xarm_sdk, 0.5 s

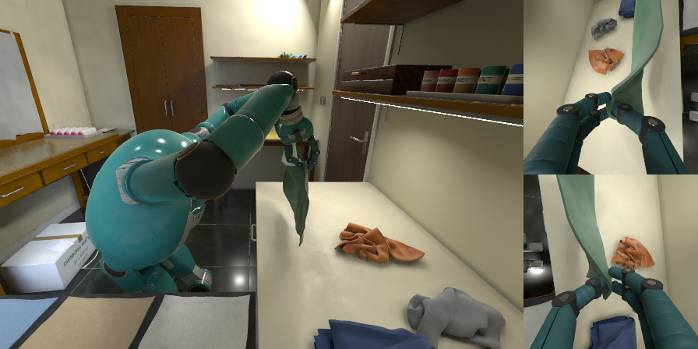R 516 -112 1133, 35 30 -89, 93 3 37, 0, tips 0 -11 147, 12 5 147, -12 5 148. L 489 238 1131, 49 -48 -73, -87 -22 -44, 0, tips 0 6 147, 12 -8 148, -12 -5 147. Base. Camera 432 -778 1347, -6 93 -36, 100 7 1
right.set_servo_cartesian([516.3, -112.2, 1132.5, 157.1, -15.5, 98.2])
right.set_gripper_position(0)
right.move_thumb(0.0, -10.9, 146.8)
right.move_index(11.5, 5.1, 147.1)
right.move_middle(-11.5, 4.9, 147.6)
left.set_servo_cartesian([489.3, 237.5, 1130.8, -148.7, -31.6, -93.3])
left.set_gripper_position(0)
left.move_thumb(0.0, 6.3, 146.5)
left.move_index(11.5, -7.5, 147.8)
left.move_middle(-11.5, -4.5, 147.1)
base.move(0.0, 0.0, 0.0)

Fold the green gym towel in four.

right.set_servo_cartesian([486.8, -138.3, 1127.9, 158.0, -12.2, 95.8])
right.move_thumb(0.0, 21.6, 126.1)
right.move_index(11.5, -19.1, 133.8)
right.move_middle(-11.5, -19.5, 133.2)
left.set_servo_cartesian([469.1, 223.9, 1126.3, -152.3, -23.3, -92.4])
left.move_thumb(0.0, -9.8, 137.9)
left.move_index(11.5, 6.5, 141.5)
left.move_middle(-11.5, 7.8, 141.2)
base.move(0.3, 0.0, 0.0)
